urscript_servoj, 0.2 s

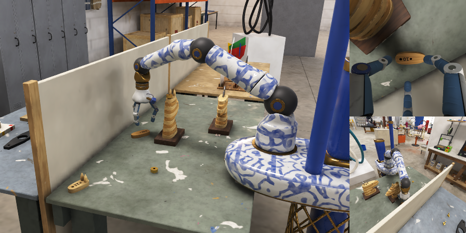R joints 11 58 -12 58 12 65 -46, 647 -172 80, 0 1 -100, 91 41 0, 77, tips 0 -46 147, 41 23 146, -40 23 147. Torso joints 576. Base. Camera 113 1154 627, 26 -90 -35, -96 -28 3
servoj([0.1855, 1.0119, -0.2171, 1.0091, 0.2091, 1.1390, -0.8104])
rq_move(116)
set_thumb([0.000, -0.046, 0.147])
set_index([0.041, 0.023, 0.146])
set_middle([-0.040, 0.023, 0.147])
set_torso([0.576])
set_base([0.000, 0.000, 0.0000])

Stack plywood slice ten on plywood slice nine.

servoj([0.1810, 1.0232, -0.2133, 1.0096, 0.2108, 1.1378, -0.8055])
rq_move(117)
set_index([0.040, 0.023, 0.147])
